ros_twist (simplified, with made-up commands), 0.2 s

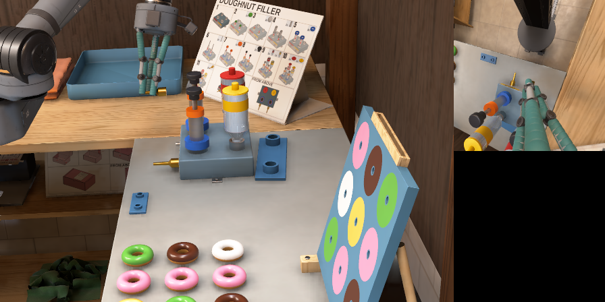R 390 213 169, -17 -35 -92, -84 53 -5, 14. Camera 553 -1496 764, 1 91 -41, 100 -3 -4

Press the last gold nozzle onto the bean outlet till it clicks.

twist: {linear: {x: -0.009, y: 0.016, z: -0.240}, angular: {x: -0.02, y: 0.04, z: 0.04}}
gripper: {position: 0.000}
